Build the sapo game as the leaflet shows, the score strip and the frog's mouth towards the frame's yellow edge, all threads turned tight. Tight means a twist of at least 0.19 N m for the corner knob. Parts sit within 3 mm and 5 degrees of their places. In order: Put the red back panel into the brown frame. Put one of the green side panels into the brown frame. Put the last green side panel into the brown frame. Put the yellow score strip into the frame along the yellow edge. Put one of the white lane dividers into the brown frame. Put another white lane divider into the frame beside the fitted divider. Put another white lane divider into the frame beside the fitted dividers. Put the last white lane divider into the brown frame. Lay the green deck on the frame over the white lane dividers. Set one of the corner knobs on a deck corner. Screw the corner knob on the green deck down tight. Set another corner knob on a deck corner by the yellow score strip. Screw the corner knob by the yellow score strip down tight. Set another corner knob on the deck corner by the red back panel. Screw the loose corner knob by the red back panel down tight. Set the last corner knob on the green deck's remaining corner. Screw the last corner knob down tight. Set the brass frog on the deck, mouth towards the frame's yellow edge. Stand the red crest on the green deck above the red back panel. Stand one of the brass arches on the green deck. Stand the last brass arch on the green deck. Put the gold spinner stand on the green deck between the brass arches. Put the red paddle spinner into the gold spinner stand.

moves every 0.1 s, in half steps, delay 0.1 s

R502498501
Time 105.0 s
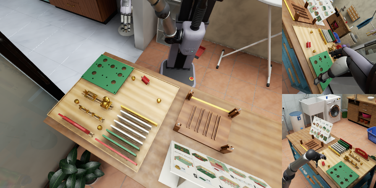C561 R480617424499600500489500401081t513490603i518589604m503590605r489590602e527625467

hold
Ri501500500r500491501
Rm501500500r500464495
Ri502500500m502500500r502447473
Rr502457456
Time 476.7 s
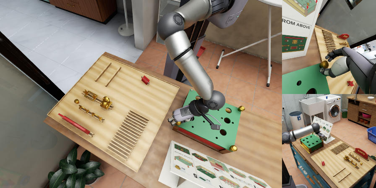C561 R536656301501600501402501480032t513517604i520561605m506562605r491534555e520577361

R513500499498396499500
R506498500497380501500
R495494502495368502500
R490492505495360502500m500499500
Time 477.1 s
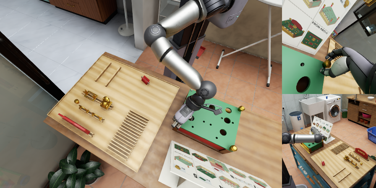C561 R539657300502600502427503432032t513517604i520561605m506562605r491534555e510599376

R490492505495354502500e477534592
R493492502493360502500e481502559
R496494499493398502500e487490534
hold
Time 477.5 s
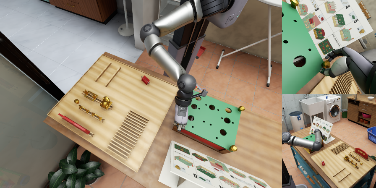C561 R538656301501600503494503400031t513517604i520561605m506561605r491534555e505607391

R501496498
hold
hold
hold
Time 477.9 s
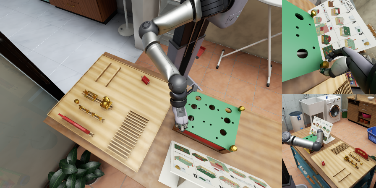C561 R537656301500600500519500402031t513517604i520561605m506561605r491534555e504606393

R501500503t500505500i500496500m500496500
hold
Rt500505500i500496500m500496500
R501500503500504500500t500504500i500496500m500496500
R502498501500522500500t500499500i500496500m500496500
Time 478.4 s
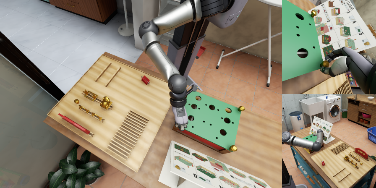C561 R537656301500600500519500402024t513521605i520557605m505557605r491534555e504606393

R502500501500544500500i500496500m500500501
R502500501500562500500t500502500i499500500m500499500
R500500500500572500500t501514496i499495498m499494497r500500499
R500498500499574502500t502526491i498489496m499488495r500500497
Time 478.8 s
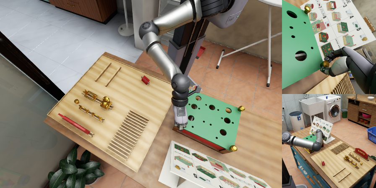C561 R537656301500600501502501400022t513521605i520554605m506557606r491534555e505606392

R500498500499576502500t503527489i498487495m499486494e510494463
R498496499499576502500t502521493i498490497m500489496
R498496499500576500500r500500498
R498498499500576500500t502524491i498489496m500487495r500500498
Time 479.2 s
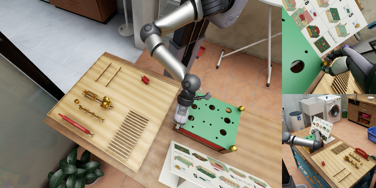C561 R538656301500600501463501407017t513525604i520553605m505556605r491534553e506605387

R500498500500576500500t503527489i498487496m499486494r500500498
R499498502500576500500t503530487i498486495m499485493r500500498
R499498502500574500500r500501498
R497498501499554502500t503523491i498490496m500488495r500501498
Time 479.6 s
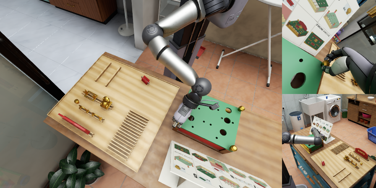C561 R538656301501600501429501429017t512525604i520552605m505556605r491534550e509599378

R497498503499532502500t503522491r500501498
hold
Rt504526489i497490496m499486494r500501499
Rt505529488i497488496m498485494r500501499
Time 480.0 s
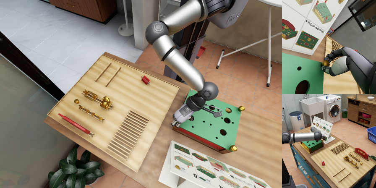C561 R537656301500600500415500447017t511524604i521552604m506556605r491535548e511592371

Rt505530486i497487495m498485493
R499498504t504523491i498490497m499488495
R499498504500496500500t501508498i500497499m501496499
R499498504500486500500t500499500i500501500m501501500
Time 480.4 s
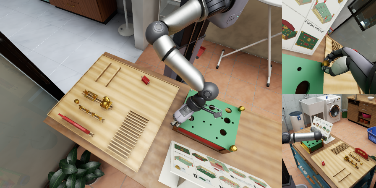C561 R537656300500600500415500448017t512524604i520552605m505555605r491536547e512591371

R503498503501450498500t499498500i500502500m501502500
R503498503501412498500t499498500i500503500m500504500r500500501
R503498503500382500500t499497500i500504500m500504500
R499496504497368501500t500495500i500506500m500505500r500499504e474568606
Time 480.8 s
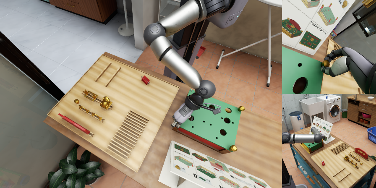C561 R538656301501600501426502432023t512522604i520555605m506558605r491536547e509598376

R497494503495364502500t501496500r500499504
R497494503495370502500t501498500m499500500r500499505
R496494500493404502500r500499504
R498494499r500499504
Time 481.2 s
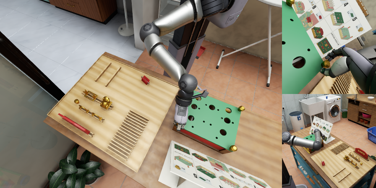C561 R538656302500600502488502401032t512518604i520561605m506563605r491535552e505606391

R501496498496476500500
hold
hold
hold
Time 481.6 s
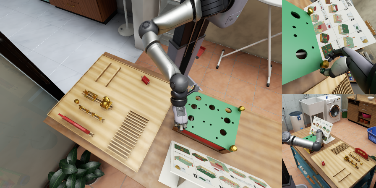C561 R537656301500600500512500401031t512517604i520561605m505561605r491534555e504605393

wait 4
R504500501502500501500
hold
hold
hold
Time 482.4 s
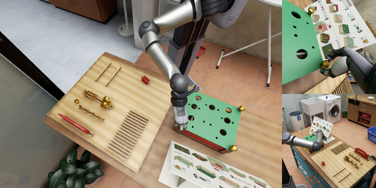C561 R537656301500600500513500401031t512517604i520561605m505561605r491534555e504605393

Rt500504500i500496500m500496500
Rt500505500m500495500
Ri500496500m500495500
Rt500504500i500496500m500495500
Rt500504500i500496500m500500499
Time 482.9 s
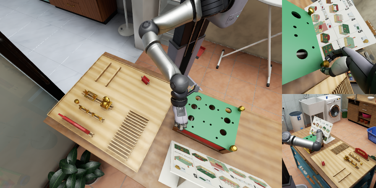C561 R537656301500600501513501401023t512521604i520557605m505557606r491534555e504605393

Rt500499500i500496500m500500499
Ri500495500
Rt501507498i499498499m500495499
Rt502520494i498492497m500490497r500500498
Rt502524492i498490496m500488496
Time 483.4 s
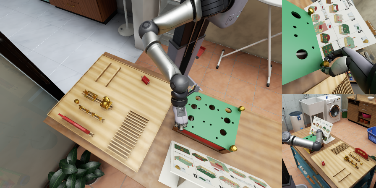C561 R537656301500600501513501401020t513523604i520554605m505556605r491534555e504605393

R502498501500502500500r500500497
R502498501500520500500i498489496e503510499
R502498501500542500500t502522492m499488495r500500498
R500498500500560500500t502523491r500500498
R500498500500568500500r500500498
